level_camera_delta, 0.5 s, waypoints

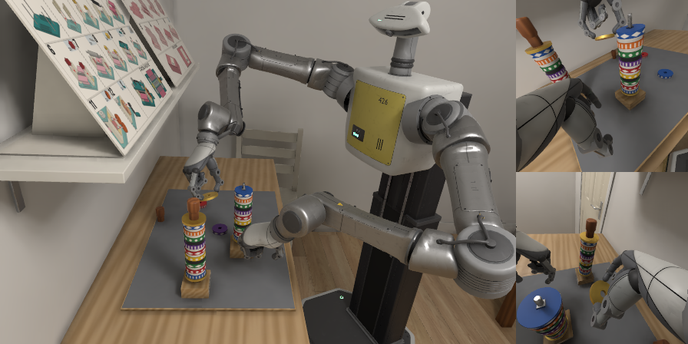R -115 502 876, 29 94 -19, -62 3 -78, 30, tips 14 18 124, 17 81 124, 7 49 68, -11 47 60. L 37 604 752, 12 94 32, 97 -4 -24, 38, tips 13 -13 128, 16 -89 130, 7 -47 80, -11 -44 71. Base. Camera 1569, 2 44 90, 100 -5 0

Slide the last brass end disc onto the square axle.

R567440523501493500484t501511497i501489497m500499500r500500500 L500500500500500500501t500501501m500500500r500500500 B500500500
